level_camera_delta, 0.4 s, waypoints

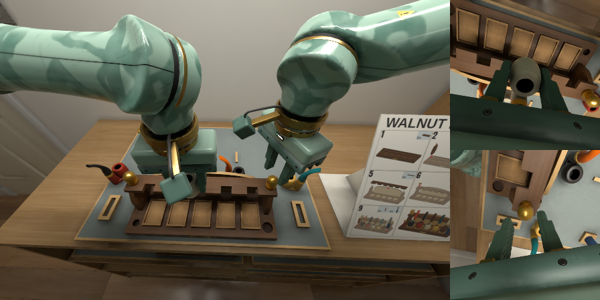R 106 279 199, 0 100 0, -44 0 90, 34. L -68 277 164, 1 100 0, -100 1 -3, 39. Base. Camera 454, 0 73 68, 100 0 0

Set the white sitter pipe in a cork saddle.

R500500500500500500499 L510577479499506500490 B500500500
